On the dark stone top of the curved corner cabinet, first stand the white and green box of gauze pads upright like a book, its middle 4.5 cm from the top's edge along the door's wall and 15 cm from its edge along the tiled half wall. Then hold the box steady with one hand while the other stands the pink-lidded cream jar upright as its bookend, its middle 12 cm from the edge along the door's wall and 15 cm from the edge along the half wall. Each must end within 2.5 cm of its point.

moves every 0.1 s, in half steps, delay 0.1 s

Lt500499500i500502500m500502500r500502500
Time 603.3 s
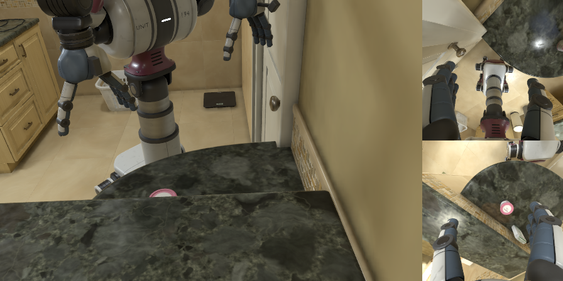C534 R435588408500600500570500572126t500425645i523574647m500574647r477574647e444502482 L517583484500600500430500429126t500576645i523426647m500426647r477426647e517498560

Lt500498499i500506501m500506501r500506501
Lt500486504i500509502m500509502r500509502
Lt500463508i500509501m500509501r500509501
Lt500462507i500509501m500509501r500509501
Lt500468504i500508500m500508500r500508500
Lt500479500i500508500m500508500r500508500
Lt500485498i500508499m500508499r500508499
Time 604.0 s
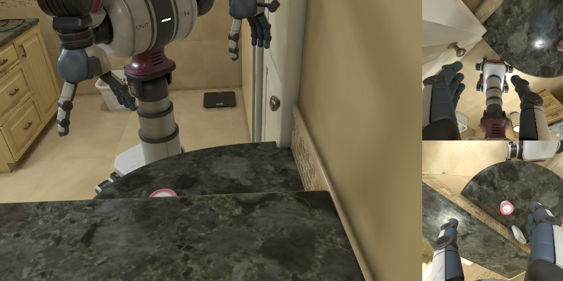C534 R435588408500600500570500572126t500425645i523574647m500574647r477574647e444502482 L517583484500600500430500429084t500541652i523439648m500439648r477439648e517498560

Lt500488497i500508499m500508499r500508499
Lt500488496i500508499m500508499r500508499
Lt500488494
Lt500490494
Lt500494496
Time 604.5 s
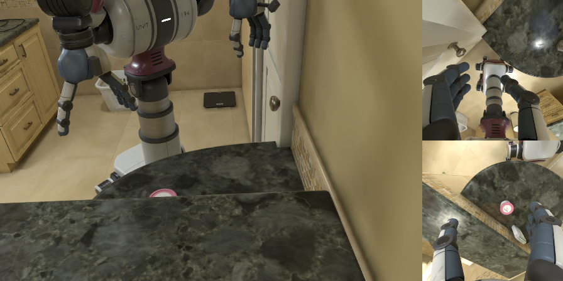C534 R435588408500600500570500572126t500425645i523574647m500574647r477574647e444502482 L517583485500600500430500429054t500523649i523451647m500451647r477451647e517498560

Lt500497498
Re491494499
Re475484497
R500502500t500502500i500498500m500498500r500498500e468480495
R524512495497508499500t500511500i500489500m500489500r500489500e490496495 L500512489499502498500
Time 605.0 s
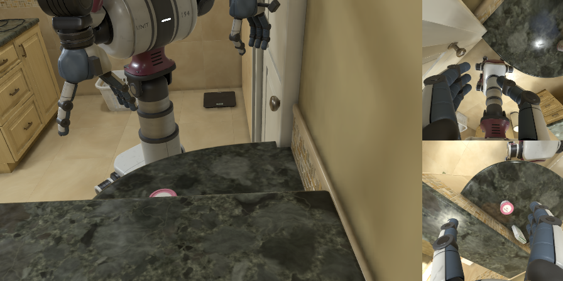C534 R435588408500600500570500572126t500425645i523574647m500574647r477574647e442500481 L517583485500600500430500429047t500517645i523452647m500452647r477452647e517498560

R555528488495518498500t500512500i500488500m500488500r500488500e522516496 L503530475497504497500
R580542480492524497500t500511499i500489499m500489499r500489499 L507544463497506497500
R592546478490528495500t500508499i500490499m500490499r500490499e546534498 L509550456496508495500
R593548480487530494500t500506500i500496500m500496500r500496500e529526491 L506554453496510495500
R593546480487530494500t500506500i500495500m500495500r500495500e523524487 L504556454496510495500
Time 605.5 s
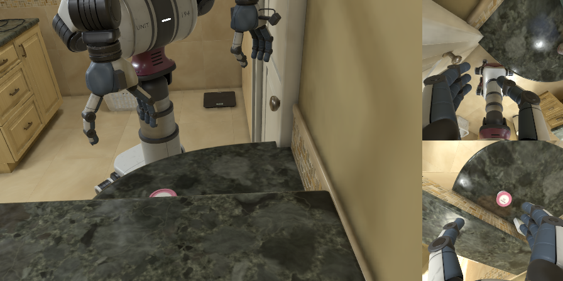C534 R450596404501600495581502559103t500438645i523559647m500559647r477559647e447505480 L519591478503600498427501432047t500517645i523452647m500452647r477452647e517502552

R595548479489530493500t500502502i500495501m500495501r500495501e521526483 L504556454496508495500
R597550478489530493500t500496500i500498500m500498500r500498500e521530477 L508556452493508494500
R595548479489528493500t500502499i500499500m500499500r500499500e521532475 L506556455493510494500
R595546479487528494500t500506500i500497500m500497500r500497500e525538476 L505554456493510494500
R597548478487530494500t500523500i500489500m500489500r500489500e527544475 L506554453494508496500
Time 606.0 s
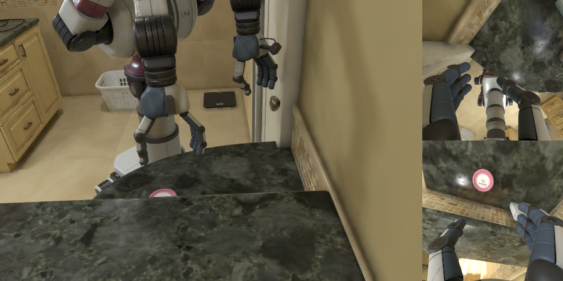C534 R475609399503599484594503535096t500440646i523554647m500554647r477554647e454513475 L520606465507600494421502438047t500517645i523452647m500452647r477452647e517511539

R596548477489530493500t500502500i500499500m500499500r500499500e531552473 L508556452496508495500
R590546479489528493500t500498499i500503500m500503500r500503500e531556473 L508556454496508495500
R583542482490526495500e526556477 L505554456495508493500
R569534485490520495500e520550480 L504548460494508496500
R551526487492516497500e515540484 L504540466494506496500
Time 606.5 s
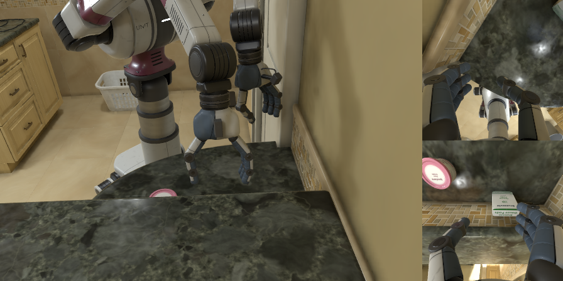C534 R499621393501597474600501508088t500446646i523552647m500552647r477552647e462527468 L522620453511599490417503444047t500517645i523452647m500452647r477452647e517523527

R529514493 L503524480497504497500
hold
R500500500499500498500 L500500500
hold
hold
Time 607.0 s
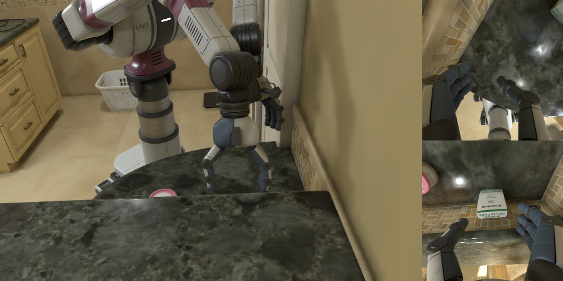C534 R506624392500596471600500501091t500445645i523553647m500553647r477553647e464533466 L522626448512598487415504447047t500517645i523452647m500452647r477452647e516528523

hold
R499530492
R499558485e515544488
R498564484e515548490
R499548485e512540493
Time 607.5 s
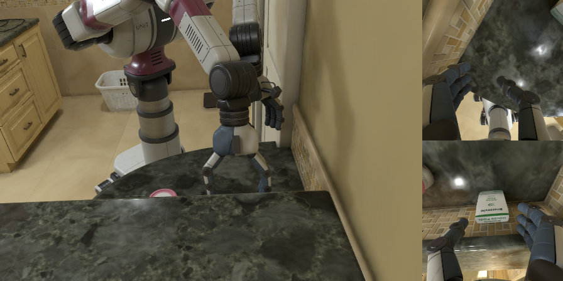C534 R506630390501596471600500501091t500445645i523553647m500553647r477553647e465538465 L523626448512598487415504447047t500517645i523452647m500452647r477452647e516528523

R497526493e507522495
Re502506499
R500500500
hold
hold
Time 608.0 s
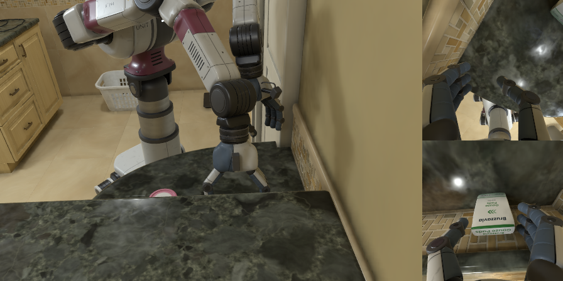C534 R506637388501596471600500501091t500445645i523553647m500553647r477553647e467543464 L523626448512598487415504447047t500517645i523452647m500452647r477452647e516528523

hold
Rt500510500i500493500m500493500r500493500
Rt500513500i500489500m500489500r500489500
Ri500489500m500489500r500489500
Rt500499500i500501500m500501500r500501500
Rt500502500i500501500m500501500r500501500
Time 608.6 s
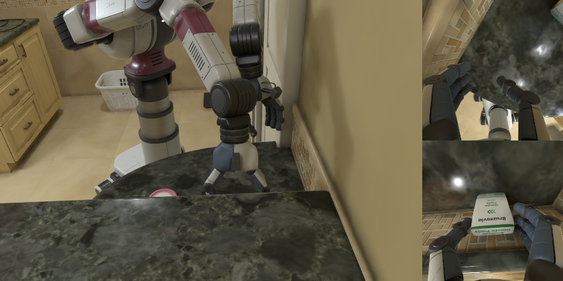C534 R506637388501596471600500501072t500454645i523545647m500545647r477544647e467543464 L523626448512598487415504447047t500517645i523452647m500452647r477452647e516528524

Rt500506500i500499500m500498500r500499500
R500494500
R500486500t500500499m500498500e496490500
R500478500t500500499i500500499r500500499e493484498
R500474500t500503500i500499500m500497500r500499500e491480499
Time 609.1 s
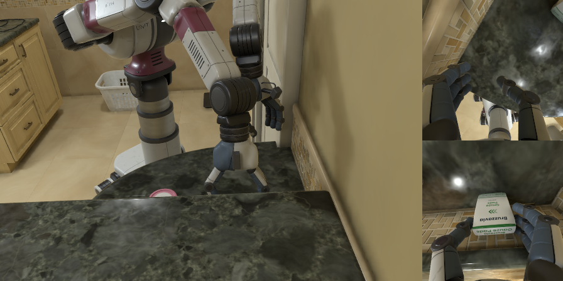C534 R506636388501596471600500501069t500457645i523543647m500545647r477543647e467542464 L523626448512598487415504447047t500517645i523452647m500452647r477452647e516528524

R500476500t500508500i500497500m500496500r500497500e494484502
Rt500509500m500495500
Rt500509499i500495500m500493499r500495500
Rt500508499m500491499r500495500
Rm500492499
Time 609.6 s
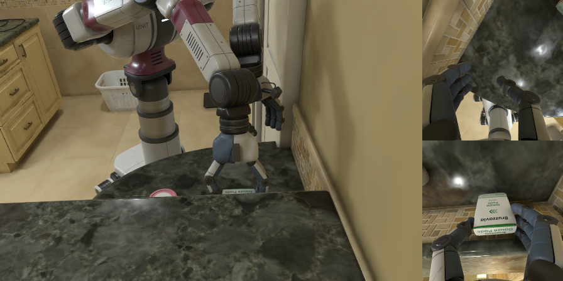C534 R506632388501596471600500501067t500460645i523540647m500545647r477541647e466539464 L523626448512598487415504447047t500517645i523452647m500452647r477452647e516528523

R503498503500494500500t500503500i500500499m500493500r500498500
R512500508500482500500t500502500i500501500m500494500r500501500
R518500514500472500500t500501500i500502500r500501500
R522500519500468500500m500495500e498490507
R524500519500464500500t500501500r500501500e500492511
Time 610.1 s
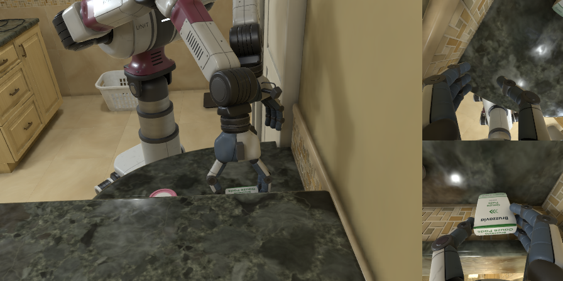C534 R508632390504596471599500513068t500460645i523539646m500545647r477540647e465538464 L523626448512598487415504447047t500517645i523452647m500452647r477452647e516528523

R525502521500462500500i500501500e499492503
R524500519499462498500e496490501
R524498519502464499500i500501500e497494503
R524500519502464499500e500498504
R524500519500464500500e497496499
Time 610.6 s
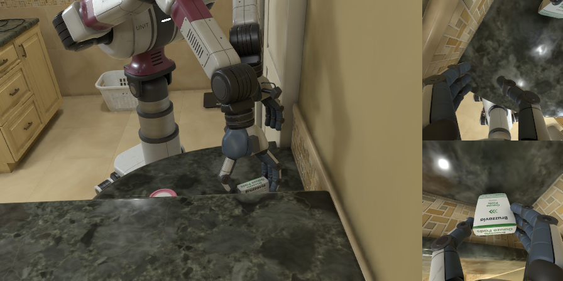C534 R515632395514596474589500545068t500459645i523540646m500545647r477540647e465536465 L523626448512598487415504447047t500517645i523452647m500452647r477452647e516528523

R522502519500462500500e495496491
R524500519500462500500m500495500e496498495
R524502519500464500500e498502494
R524502519500464500500e497502493
R523500517502462499500t500503500e498504494
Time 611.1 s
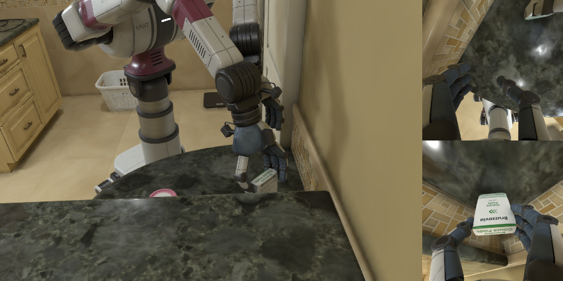C534 R521632401522596480569500573068t500459645i523540646m500545647r477540647e465536465 L523626448512598487415504447047t500517645i523452647m500452647r477452647e516528523

R524500519502462499500m500494500
R524502519500464500500
R526498518499464498500
R524500519499462498500m500495500
R523500517500462500500i500499500e504516494
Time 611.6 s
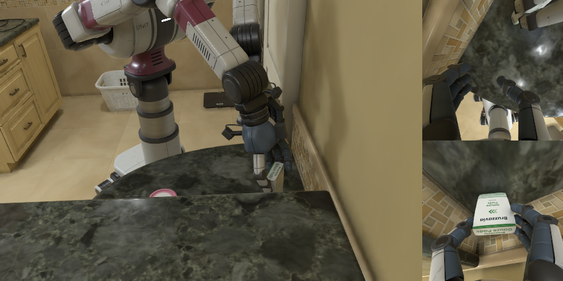C534 R528632406527596489540499592068t500458645i523540646m500544647r477540647e464537462 L523626448512598487415504447047t500517645i523452647m500452647r477452647e516528523

R526504518500464500500t500505499m500494500r500499500e508522493
R529506519500464500500e505524492
R525506514500466500500m500495500e506526493
R522510513500472500500t500503500e511530494
R521514509499482498500t500502500m500495500r500501500e508526499
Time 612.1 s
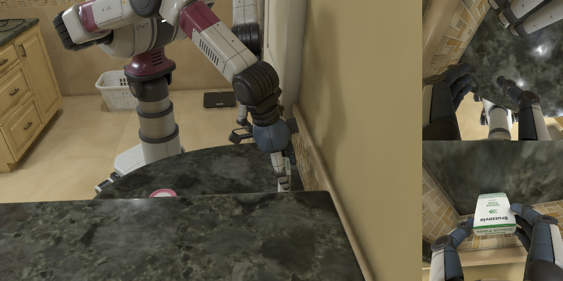C534 R535633411529596498507500600068t500459645i523540647m500545647r477540647e465543460 L523626448512598487415504447047t500517645i523452647m500452647r477452647e516528524

R515524507500492500500i500501500e508530493
R511520502500496500500t500502500m500496500e505524492
Re502510495
hold
Rm500495500
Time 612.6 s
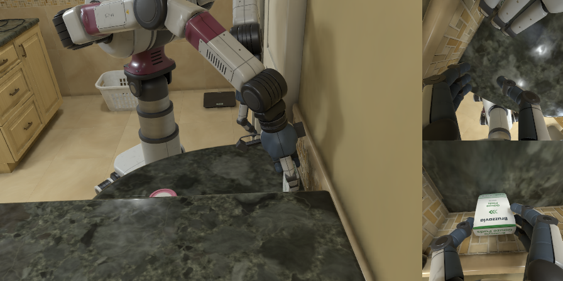C534 R538637412529596501498500600068t500459645i523540646m500545647r477540647e467549459 L523626448512598487415504447047t500517645i523452647m500452647r477452647e516527523

Rt500503500i500499500m500494500
R500500500t500504500r500499500
Rt500503500m500496500
Rt500501500i500501500m500499500r500499500
Rt500499500m500501500r500501500
Rt500498500i500503500m500502500r500503500
Rt500496500i500504500m500504500r500505500
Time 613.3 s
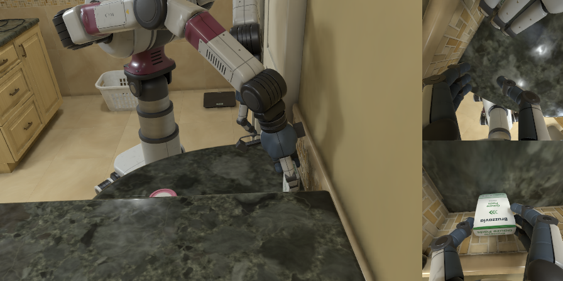C534 R538637412530596501498500600070t500458645i523540646m500546647r477540647e467548459 L523626448512598487415504447047t500517645i523452647m500452647r477452647e516528523

Rt500495500i500505500m500505500r500506500
Rt500487500i500512500m500511500r500512500
Rt500489500m500508500
Rm500503500
hold
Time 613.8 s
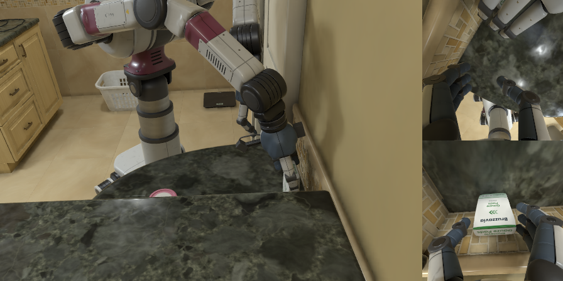C534 R538637412530596501498500600090t500447645i523552647m500555647r477552647e467548459 L523626448512598487415504447047t500517645i523452647m500452647r477452647e516527523

hold
hold
R498496501
R493480498
R482460498
R457448495501496497500
